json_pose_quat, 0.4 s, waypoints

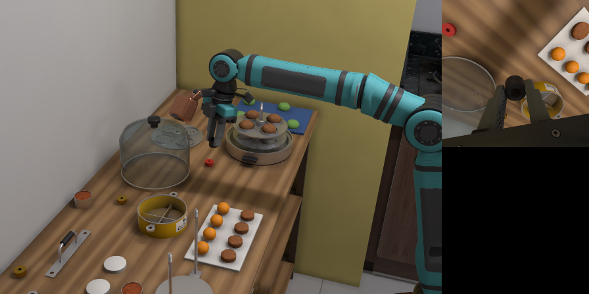R 729 -212 188, 14 11 -98, -61 79 0, 27. Camera 660 1252 1019, 3 -86 -50, -100 -5 3
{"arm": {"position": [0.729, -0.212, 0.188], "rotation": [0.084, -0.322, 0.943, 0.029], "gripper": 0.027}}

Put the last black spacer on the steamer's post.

{"arm": {"position": [0.651, -0.366, 0.205], "rotation": [0.081, -0.321, 0.943, 0.026], "gripper": 0.020}}
